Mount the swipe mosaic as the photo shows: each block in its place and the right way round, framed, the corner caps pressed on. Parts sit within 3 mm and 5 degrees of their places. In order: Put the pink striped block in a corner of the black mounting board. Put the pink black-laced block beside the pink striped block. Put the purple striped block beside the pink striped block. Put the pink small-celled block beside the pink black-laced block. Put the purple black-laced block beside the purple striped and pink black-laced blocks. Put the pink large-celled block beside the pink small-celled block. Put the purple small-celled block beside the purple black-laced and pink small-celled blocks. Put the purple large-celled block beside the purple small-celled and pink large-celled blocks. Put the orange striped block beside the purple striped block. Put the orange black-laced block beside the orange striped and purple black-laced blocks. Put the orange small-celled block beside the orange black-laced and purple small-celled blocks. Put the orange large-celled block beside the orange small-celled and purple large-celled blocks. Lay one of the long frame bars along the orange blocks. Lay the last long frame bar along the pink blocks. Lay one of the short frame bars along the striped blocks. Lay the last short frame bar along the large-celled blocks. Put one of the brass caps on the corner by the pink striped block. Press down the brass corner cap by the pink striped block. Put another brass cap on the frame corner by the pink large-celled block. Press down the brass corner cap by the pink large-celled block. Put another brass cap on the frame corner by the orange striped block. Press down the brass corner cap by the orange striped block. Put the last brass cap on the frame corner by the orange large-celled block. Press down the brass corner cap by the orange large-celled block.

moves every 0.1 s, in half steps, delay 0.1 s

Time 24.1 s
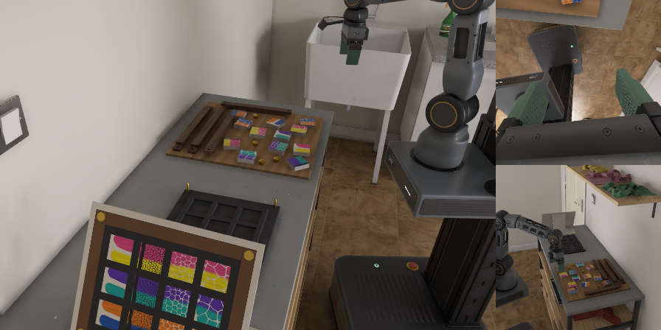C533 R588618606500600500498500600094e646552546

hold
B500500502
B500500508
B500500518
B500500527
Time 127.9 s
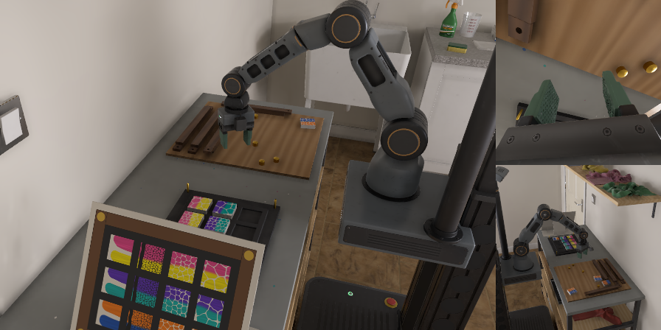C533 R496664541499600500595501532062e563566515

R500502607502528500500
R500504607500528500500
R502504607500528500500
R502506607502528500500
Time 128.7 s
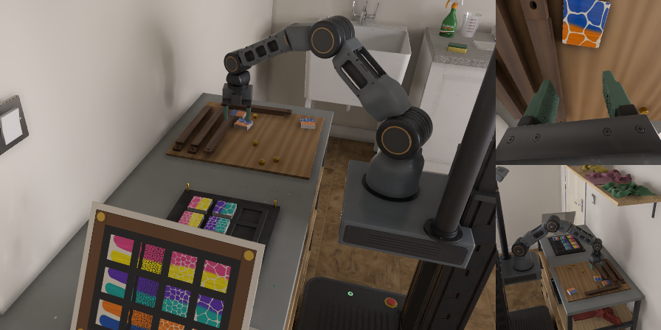C533 R497666588500600500599500490062e558581538

R500512607502524500500
R499514599502518500500
R501514587500512500500
R499514568
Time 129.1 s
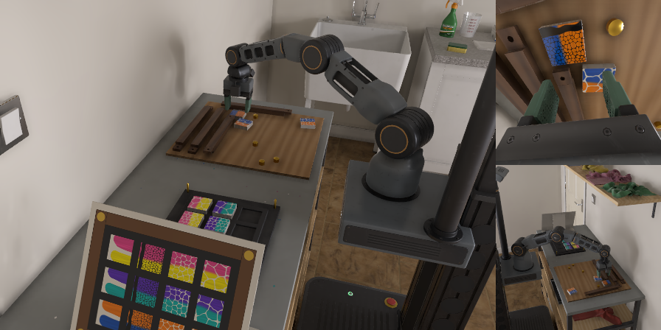C533 R497668610500600500597500474062e556597550

R498512548
R499506526
R499502508502500500500
R500500500
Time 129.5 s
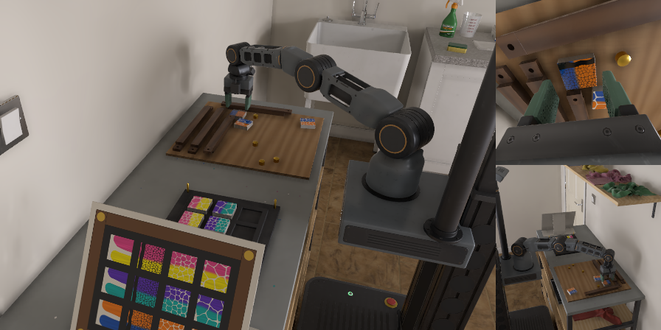C533 R497670619500600500596500473062e554613557

hold
hold
R500520500
R500538500
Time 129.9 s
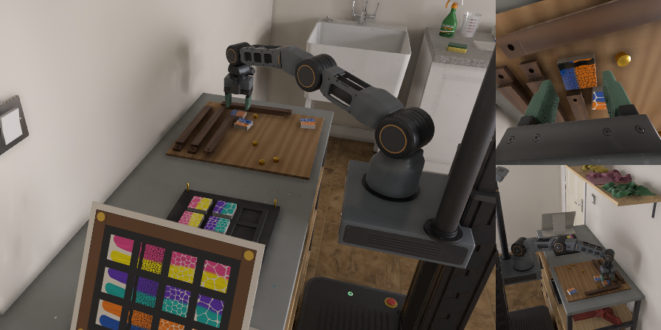C533 R497671619500600501596500473062e555613557

R500538500
R500526500500502502460
R500514500500502502460
R500508500500500500460
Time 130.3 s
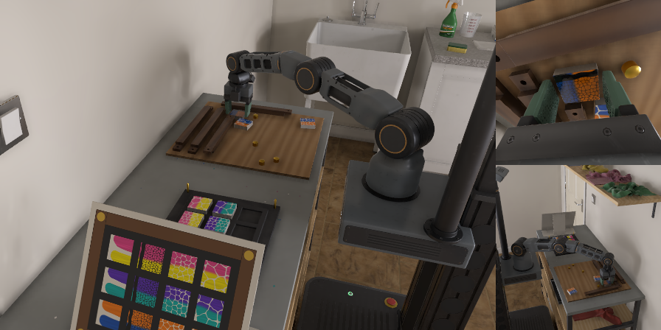C533 R497678619499600500596501472062e554615557

hold
R500500500500500500460
R500500500500500500490
R500500500500500500490
R500500500500500500490
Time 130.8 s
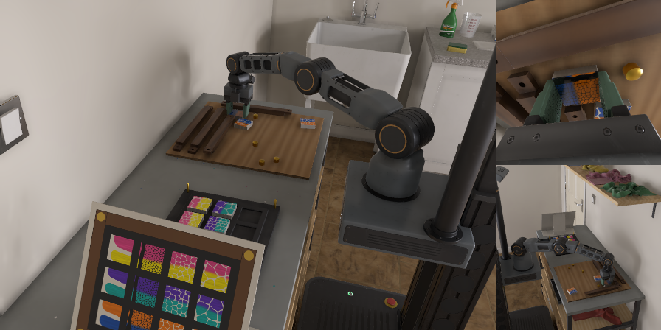C533 R497679619499600500596501472051e554616557

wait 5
R500478500
R499458494
R500452472500496500500
R499458443500490500500
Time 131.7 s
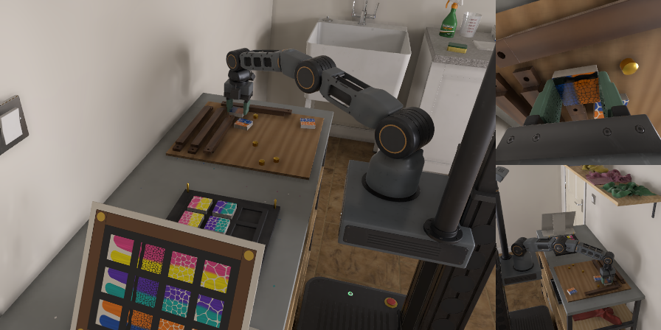C533 R497674619499600500596501472051e554613557

R501464415500476500500
R503472398500462500500
R502478389500448500500
R501484387498440498500
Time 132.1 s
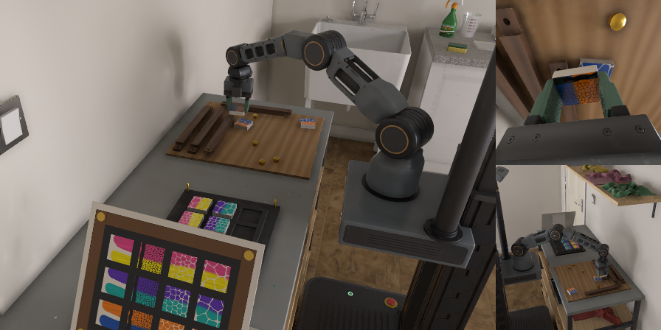C533 R497667602499600501599501489051e557591547

R502488389498436498500
R502490389498436500500
R502492387498436500500
R501494387500436500500
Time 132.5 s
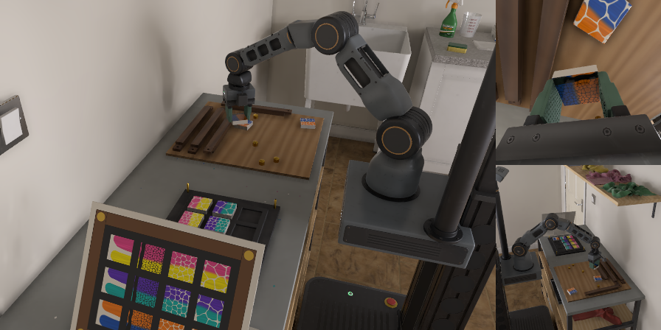C533 R498664578499600501594501535051e560576533

R501494387500436498500
R500494389498438498500
R500498389498438500500
R501500387498436500500
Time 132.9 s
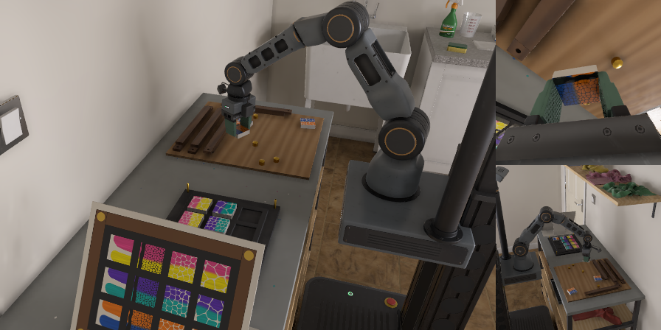C533 R498662553499600501567500575051e563568521

R500498389500436500500
R500498389500436500500
R500500389498438500500
R501502387498436500500
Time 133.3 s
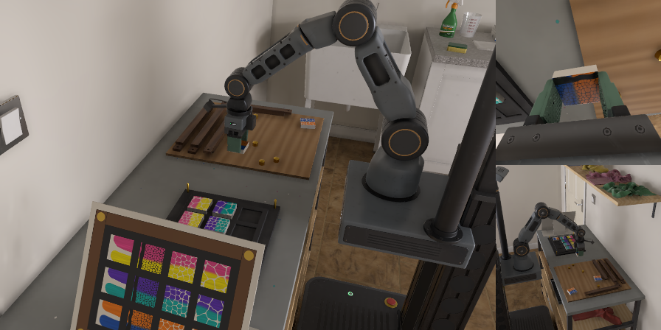C533 R498662529499600501524500597051e566564511

R501502387500438500500
R501504387500438500500
R500506389498438500500
R500506391498438500500
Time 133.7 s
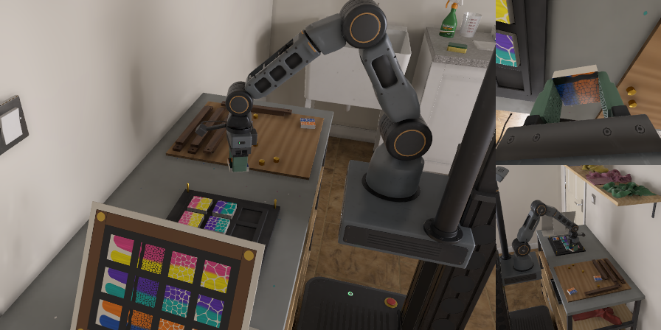C533 R499663504499600501476499597051e567562501

R500506389500436500500
R498508389500436500500
R498510389498438500500
R500512391498438500500
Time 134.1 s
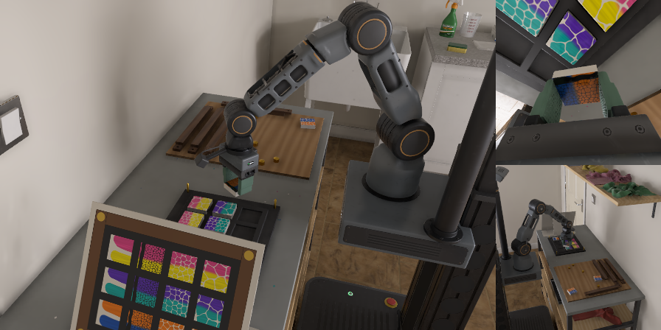C533 R499664479499600500434499575051e566563492

R500514389500440500500
R500518391500444500500
R499522397498456500500
R500522407498472500500
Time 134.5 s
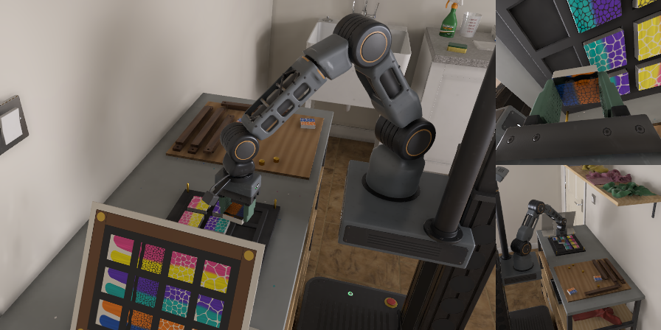C533 R499667455499600500408499538051e563567482

R499522429498486500500
R498520451500494500500
R499512476
hold
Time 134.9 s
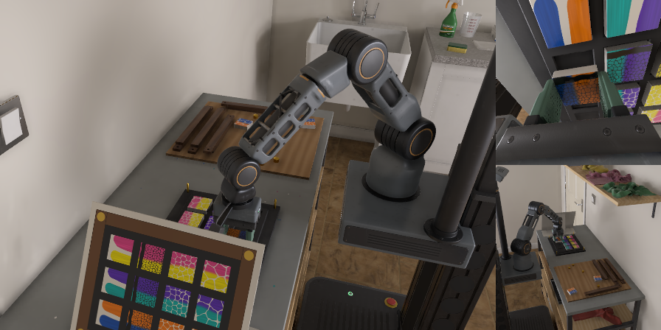C533 R500672439500600500403500524051e559573473

hold
hold
R498514500
R500526500
